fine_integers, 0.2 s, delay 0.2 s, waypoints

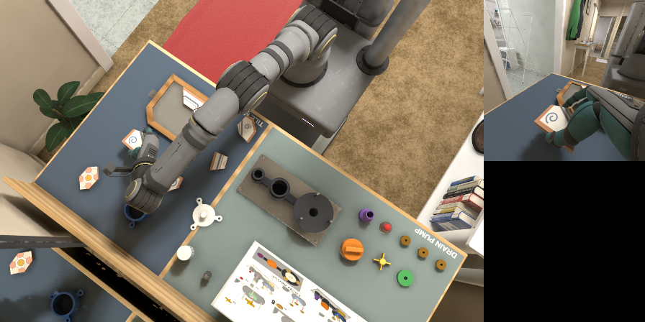R 500 -210 59, 6 -62 -78, -100 -9 0, 35, tips 13 7 105, 13 70 105, 5 38 52. Base. Camera 551 157 1075, -16 -12 -98, -59 81 0
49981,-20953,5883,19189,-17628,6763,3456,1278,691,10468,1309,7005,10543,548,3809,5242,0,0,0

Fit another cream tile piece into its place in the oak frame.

50009,-20925,6107,19218,-17696,6587,1920,1293,1761,10397,1354,5997,10487,548,3812,5228,0,-11,0
